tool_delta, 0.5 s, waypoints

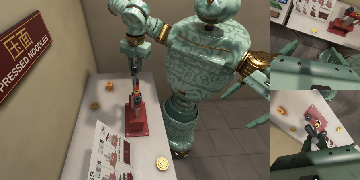R 2 351 474, -1 100 0, 88 1 -47, 24. L 334 356 263, -51 85 -13, -16 5 99, 110. Base. Camera 734, 0 71 70, 100 0 0

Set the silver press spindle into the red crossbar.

R496507508499501500492 L501501500 B500500500
